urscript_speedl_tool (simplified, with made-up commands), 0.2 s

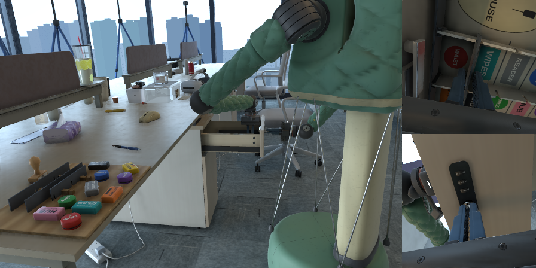R 369 535 1730, -98 0 21, 0 100 0, 4. L 274 577 1797, 0 100 0, -98 0 21, 14. Base. Camera 1140, -2 29 96, 100 5 0

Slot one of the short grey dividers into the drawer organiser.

right: speedl(in_tool([0.000, 0.000, 0.000, 0.00, 0.00, 0.00]), a=5)
right: rq_move(255)
left: speedl(in_tool([-0.001, 0.000, -0.005, 0.00, 0.00, 0.00]), a=5)
left: rq_move(221)
set_base([0.000, 0.000, 0.00])
